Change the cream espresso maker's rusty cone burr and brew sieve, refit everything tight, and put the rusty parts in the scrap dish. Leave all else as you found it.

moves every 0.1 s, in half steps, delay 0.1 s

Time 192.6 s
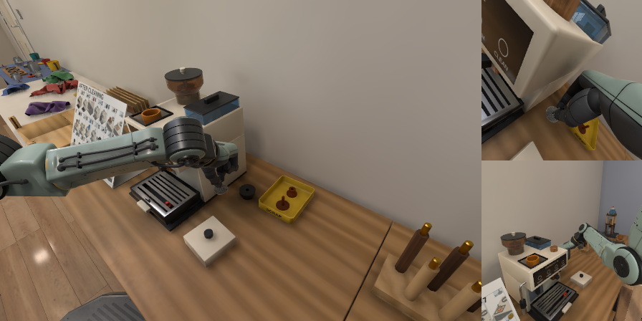C537 R481611376502600507534493594000t519545648i522568650m508554576r487552568e389558329

R500436500
R500428500
R498420501501502502500
R495410504501506502500
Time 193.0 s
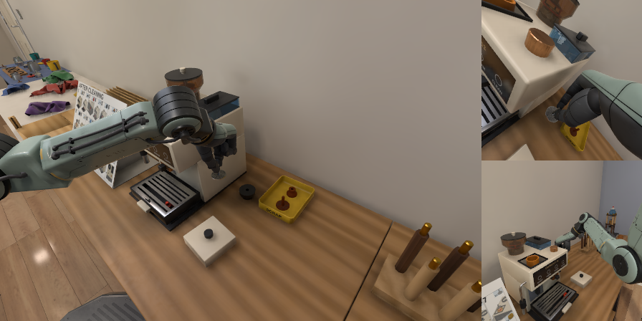C537 R481596376503600507534493594000t519545648i522568650m508554576r487552568e391558329

R492402506498508501500
R488400508498508501500
R483402511500508500500
R477404517501508502500
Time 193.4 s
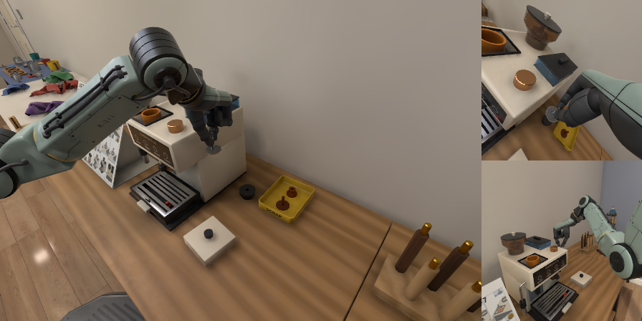C537 R480575377503600507539493592000t519545648i522568650m508554576r487552568e394557330

R471408522500508503500
R461416528498510501500
R449428536500510500500
R435446544501510502500
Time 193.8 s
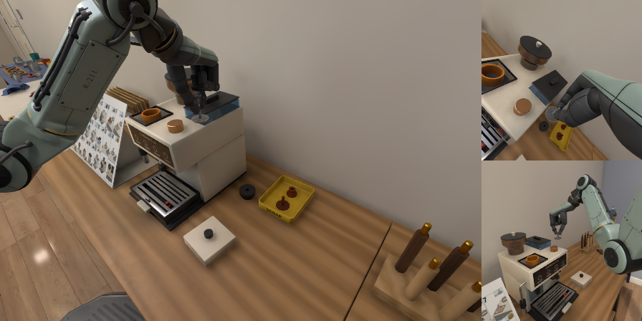C537 R473555382503600506546493589000t519546648i522568650m508554576r487552568e398555333

R426466549501510502500
R422490553500510500500
R419510556500508500500
R420526554501508502500
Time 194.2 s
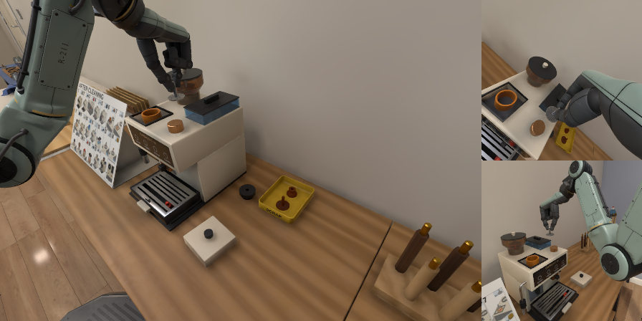C537 R458547392504600506553492584000t519546648i522568650m508554576r487552568e392557337

R423536552501508502500
R431544548501506502500
R438546542501504502500
R453540532
